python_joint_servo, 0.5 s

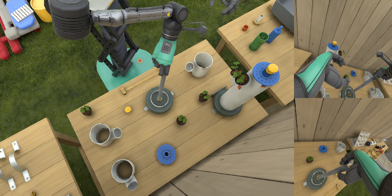R joints 116 44 -124 106 79 -98 137, 463 -269 441, 0 0 -100, 16 -99 0, 25, tips 15 27 124, 23 66 125, 6 67 126, -10 42 59, -22 41 53. L joints 46 34 -34 94 85 -54 40, 542 25 534, -18 -86 -48, -98 21 0, 46, tips 15 -16 124, 23 -77 125, 6 -77 125, -10 -40 66, -22 -39 60. Torso joints 426. Base. Camera 571 -630 1138, -16 29 -95, 88 48 0
right.servo_j([2.029, 0.761, -2.165, 1.841, 1.381, -1.705, 2.393])
right.gripper.move(0.025)
right.move_thumb(0.015, 0.027, 0.124)
right.move_index(0.023, 0.066, 0.125)
right.move_middle(0.006, 0.067, 0.126)
right.move_ring(-0.010, 0.042, 0.059)
right.move_little(-0.022, 0.041, 0.053)
left.servo_j([0.809, 0.596, -0.601, 1.644, 1.478, -0.942, 0.706])
left.gripper.move(0.046)
left.move_thumb(0.015, -0.016, 0.124)
left.move_index(0.023, -0.077, 0.125)
left.move_middle(0.006, -0.077, 0.125)
left.move_ring(-0.010, -0.040, 0.066)
left.move_little(-0.022, -0.039, 0.060)
torso.move(0.426)
base.move(0.000, 0.000, 0.000)

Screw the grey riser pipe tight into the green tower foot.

right.servo_j([2.049, 1.187, -2.140, 2.151, 0.998, -1.228, 1.435])
right.gripper.move(0.026)
right.move_thumb(0.015, 0.027, 0.125)
right.move_index(0.024, 0.066, 0.126)
right.move_middle(0.006, 0.068, 0.126)
right.move_ring(-0.010, 0.041, 0.064)
right.move_little(-0.022, 0.040, 0.058)
left.servo_j([0.809, 0.597, -0.601, 1.645, 1.477, -0.942, 0.707])
left.move_thumb(0.015, -0.017, 0.124)
left.move_index(0.023, -0.078, 0.125)
left.move_middle(0.006, -0.078, 0.125)
left.move_ring(-0.010, -0.041, 0.066)
left.move_little(-0.021, -0.039, 0.060)
